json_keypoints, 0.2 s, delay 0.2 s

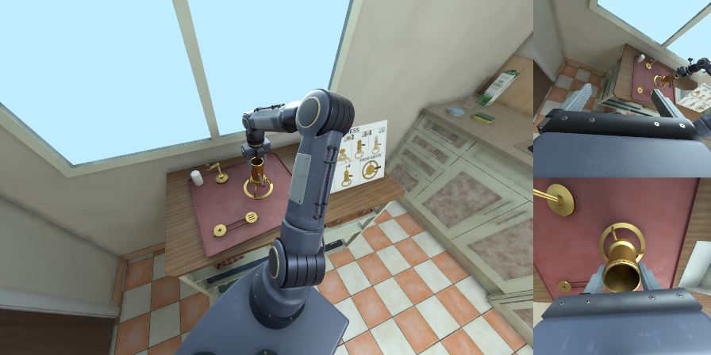R 439 -441 168, 0 0 -100, -34 -94 0, 57. L 324 263 500, 58 -47 -66, -30 -88 36, 110. Base. Head -47 49. Camera 25 -58 732, 45 -48 -76, -73 -68 0
{"right": {"points": [438.7, -441.3, 287.5, 451.8, -405.1, 167.6, 426.0, -477.4, 167.5]}, "left": {"points": [254.3, 319.5, 579.9, 304.6, 205.9, 523.4, 344.2, 320.7, 477.2]}, "base": [0.0, 0.0, 0.000], "head": [-0.822, 0.856]}

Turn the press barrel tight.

{"right": {"points": [438.6, -440.8, 282.0, 461.9, -419.5, 162.0, 415.7, -462.0, 161.9]}, "left": {"points": [253.8, 320.0, 579.9, 304.1, 206.3, 523.5, 343.8, 321.2, 477.3]}, "base": [0.1, -0.1, 0.000]}
